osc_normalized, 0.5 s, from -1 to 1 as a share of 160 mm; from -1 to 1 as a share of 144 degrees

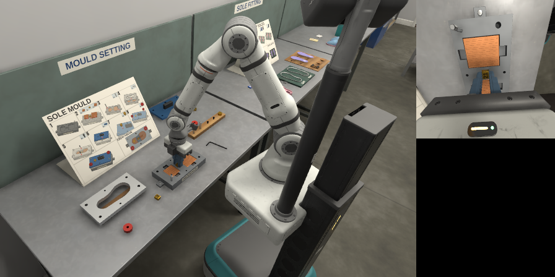R 365 273 47, -1 0 -100, -98 -21 1, 15. Base. Camera -323 750 885, 56 -52 -64, -64 -77 6

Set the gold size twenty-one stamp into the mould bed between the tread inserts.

[0.001, 0.001, -0.028, 0.000, 0.000, 0.000, 0.45, 0.000, 0.000, 0.000]
